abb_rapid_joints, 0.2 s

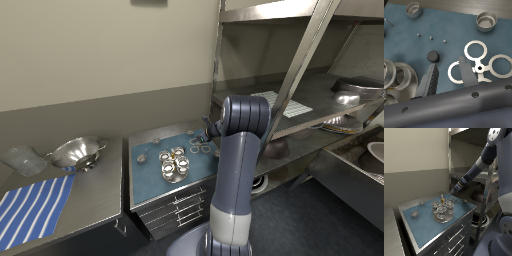R joints 30 33 93 58 48 79, 563 -128 128, 59 39 -71, 54 -84 -1, 37. Torso joints 502. Base. Camera 21 120 671, 73 -30 -61, -38 -93 0
MoveAbsJ [30.0,33.2,92.6,58.1,47.9,78.7], vmax, fine, tool0;
g_MoveTo 36.9;
Set_torso [501.6];
Set_base [0.0,0.0,0.0];

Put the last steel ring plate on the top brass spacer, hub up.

MoveAbsJ [31.4,39.4,87.9,60.2,45.5,77.6], vmax, fine, tool0;
Set_base [0.1,0.0,0.0];
